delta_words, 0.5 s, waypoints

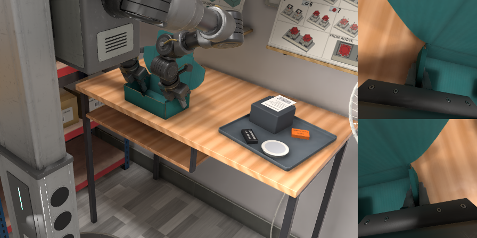R 47 753 1387, 33 86 39, 76 0 -65, 9. L -113 760 1523, 31 88 36, 76 0 -65, 9. Base. Camera 1584, 2 51 86, 100 -5 0

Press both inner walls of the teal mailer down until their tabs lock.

R down 23 away 1 tipnear 1 close 2 L right 2 down 6 away 1 tipaway 1 tipright 1 close 2 B500500500
